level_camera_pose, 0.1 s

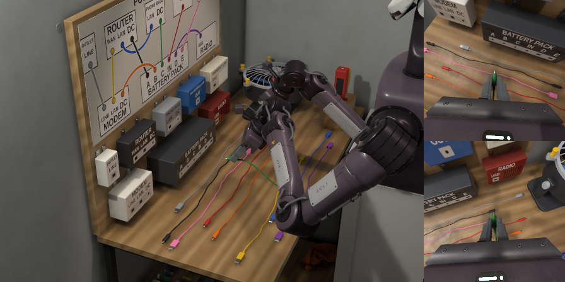R 155 921 1764, -44 82 37, 63 0 77, 10. L 61 960 1549, -56 82 11, 18 0 98, 10. Base. Camera 1085, 0 50 86, 100 1 0
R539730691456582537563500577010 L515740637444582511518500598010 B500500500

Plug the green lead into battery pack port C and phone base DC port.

R539730691456582536563500578000 L515740638444582511519500598000
